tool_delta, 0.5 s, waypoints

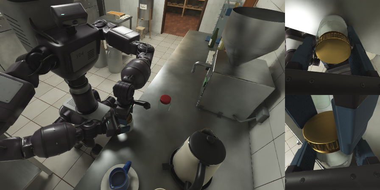R -68 599 408, 90 21 39, 40 0 -92, 69. L -59 551 413, 1 100 0, -29 1 -96, 69. Camera 646, 3 70 72, 100 -4 0

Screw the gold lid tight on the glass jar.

R500500500500500500490 L500500500500500501481
